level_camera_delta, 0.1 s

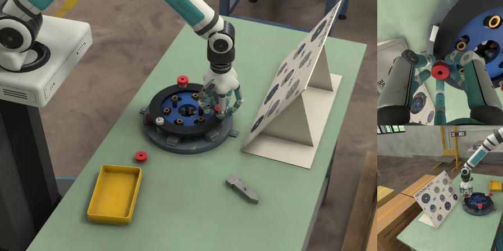R 68 1216 1380, 0 100 0, -6 0 100, 40, tips 0 -28 146, 27 -9 147, 17 23 146, -16 23 146, -27 -9 146. Base. Camera 2108, -1 68 73, 100 2 0

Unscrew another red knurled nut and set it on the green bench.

R500500501500552500501t500500500i501500500m500500500r500500500l499499500 B500500500
